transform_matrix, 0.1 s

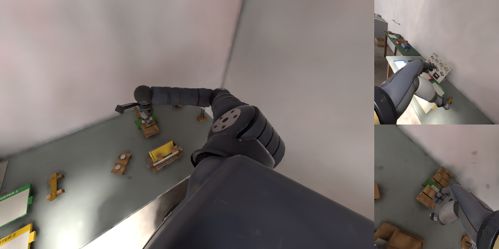R 500 -309 974, -19 7 -98, 90 -39 -20, 28, tips 15 25 124, 24 68 125, 6 68 126, -10 41 66, -22 39 59. L 360 400 1288, 66 -62 -43, -73 -66 -17, 96, tips 15 12 123, 21 -106 124, 4 -106 125, -13 -107 122, -28 -104 102. Base. Head -57 52. Camera 91 -63 1491, 34 -52 -78, -84 -54 0
right matrix: 0.393 0.900 -0.191 0.500 0.920 -0.386 0.072 -0.309 -0.009 -0.204 -0.979 0.974; gripper: 0.028; thumb: 0.015 0.025 0.124; index: 0.024 0.068 0.125; middle: 0.006 0.068 0.126; ring: -0.010 0.041 0.066; little: -0.022 0.039 0.059
left matrix: 0.174 -0.733 0.658 0.360 -0.427 -0.658 -0.620 0.400 0.887 -0.172 -0.427 1.288; gripper: 0.096; thumb: 0.015 0.012 0.123; index: 0.021 -0.106 0.124; middle: 0.004 -0.106 0.125; ring: -0.013 -0.107 0.122; little: -0.028 -0.104 0.102
base: 0.000 0.000 0.000
head: -0.998 0.902

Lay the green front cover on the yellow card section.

right matrix: 0.425 0.889 -0.170 0.548 0.905 -0.418 0.074 -0.332 -0.005 -0.185 -0.983 0.973; index: 0.024 0.067 0.126; ring: -0.010 0.040 0.066; little: -0.021 0.039 0.059
left matrix: 0.174 -0.733 0.657 0.360 -0.427 -0.658 -0.621 0.400 0.887 -0.172 -0.427 1.288
head: -0.996 0.901
